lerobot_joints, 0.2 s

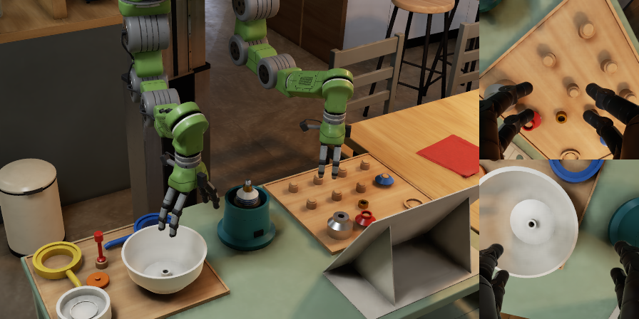R joints 23 -5 86 36 109 160 -12, 493 -368 184, 0 0 -100, -14 99 0, 126, tips 18 -74 147, 18 74 147, -18 74 147, -18 -74 147. L joints -12 -11 85 38 122 146 83, 509 107 138, 0 -1 -100, -64 77 0, 62, tips 19 39 146, 18 -39 147, -18 -39 146, -18 39 146. Torso joints 660. Base. Camera 1540 -1131 1144, -64 56 -53, 65 76 2
{"right_j1.pos": 22.6, "right_j2.pos": -5.2, "right_j3.pos": 86.4, "right_j4.pos": 36.1, "right_j5.pos": 109.4, "right_j6.pos": 160.3, "right_j7.pos": -11.7, "right_grip.pos": 100, "right_thumb_x.pos": 18.4, "right_thumb_y.pos": -73.9, "right_thumb_z.pos": 146.7, "right_index_x.pos": 18.4, "right_index_y.pos": 73.7, "right_index_z.pos": 146.7, "right_middle_x.pos": -18.4, "right_middle_y.pos": 73.7, "right_middle_z.pos": 146.7, "right_ring_x.pos": -18.4, "right_ring_y.pos": -73.7, "right_ring_z.pos": 146.7, "left_j1.pos": -11.6, "left_j2.pos": -11.1, "left_j3.pos": 85.4, "left_j4.pos": 37.5, "left_j5.pos": 122.0, "left_j6.pos": 145.8, "left_j7.pos": 83.3, "left_grip.pos": 49, "left_thumb_x.pos": 18.9, "left_thumb_y.pos": 38.7, "left_thumb_z.pos": 146.3, "left_index_x.pos": 18.4, "left_index_y.pos": -39.1, "left_index_z.pos": 146.5, "left_middle_x.pos": -18.4, "left_middle_y.pos": -39.1, "left_middle_z.pos": 146.3, "left_ring_x.pos": -18.4, "left_ring_y.pos": 39.0, "left_ring_z.pos": 146.4, "t1.pos": 660.1, "forward.pos": 0.0, "left.pos": 0.0, "turn_left.pos": 0.0}

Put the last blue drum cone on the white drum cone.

{"right_j1.pos": 22.6, "right_j2.pos": -5.3, "right_j3.pos": 86.4, "right_j4.pos": 36.1, "right_j5.pos": 109.4, "right_j6.pos": 160.3, "right_j7.pos": -11.7, "right_grip.pos": 100, "right_thumb_x.pos": 18.4, "right_thumb_y.pos": -73.8, "right_thumb_z.pos": 146.7, "right_index_x.pos": 18.4, "right_index_y.pos": 73.6, "right_index_z.pos": 146.7, "right_middle_x.pos": -18.4, "right_middle_y.pos": 73.6, "right_middle_z.pos": 146.7, "right_ring_x.pos": -18.4, "right_ring_y.pos": -73.6, "right_ring_z.pos": 146.7, "left_j1.pos": -5.2, "left_j2.pos": -11.0, "left_j3.pos": 82.6, "left_j4.pos": 38.7, "left_j5.pos": 124.1, "left_j6.pos": 142.5, "left_j7.pos": 79.3, "left_grip.pos": 49, "left_thumb_x.pos": 18.9, "left_thumb_y.pos": 38.4, "left_thumb_z.pos": 146.3, "left_index_x.pos": 18.4, "left_index_y.pos": -39.5, "left_index_z.pos": 146.5, "left_middle_x.pos": -18.4, "left_middle_y.pos": -39.4, "left_middle_z.pos": 146.3, "left_ring_x.pos": -18.4, "left_ring_y.pos": 39.2, "left_ring_z.pos": 146.4, "t1.pos": 660.1, "forward.pos": 0.0, "left.pos": 0.2, "turn_left.pos": 0.0}
